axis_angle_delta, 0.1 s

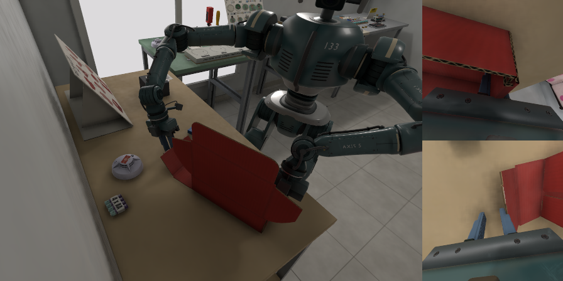R 505 -285 28, -1 34 -94, 1 94 34, 31. L 512 123 23, 41 -1 -91, 0 100 -1, 9. Base. Camera 964 146 620, -65 -38 -66, -56 83 8

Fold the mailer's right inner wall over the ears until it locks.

right position: 0.3 2.9 0.1; rotation: 0.48 -0.46 -0.74 0.2; gripper: 3.2
left position: 0.0 -0.1 -0.7; rotation: -0.57 -0.22 0.79 0.5; gripper: 0.7
base: 0.0 0.0 0.0
